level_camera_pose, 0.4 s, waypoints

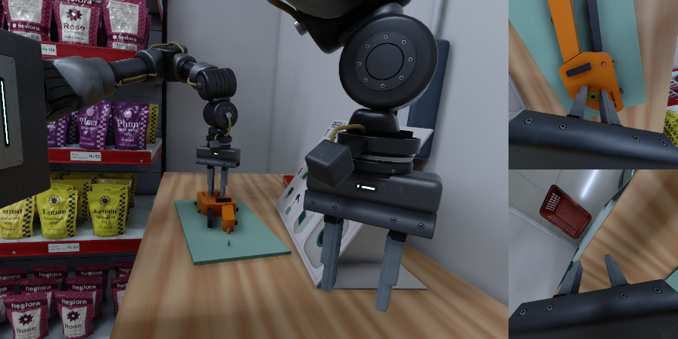R 113 165 273, 0 100 0, -86 0 50, 42. L -89 224 800, 0 100 0, -97 0 23, 23. Base. Camera 281, 1 19 98, 100 -7 0
R528541318500600500414500550042 L478556450500600500403500523023 B500500500

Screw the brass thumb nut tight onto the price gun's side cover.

L478556450500600500432500573033
